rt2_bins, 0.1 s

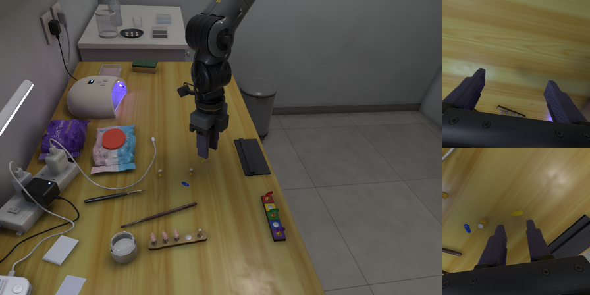R 420 -385 49, -1 0 -100, -64 -76 0, 33. L 434 166 116, 12 0 -99, 0 100 0, 94. Base. Camera 512 207 540, -16 -76 -63, -99 16 7

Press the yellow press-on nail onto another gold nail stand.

0 130 127 127 127 129 130 166 128 128 128 128 128 128 0 128 128 128
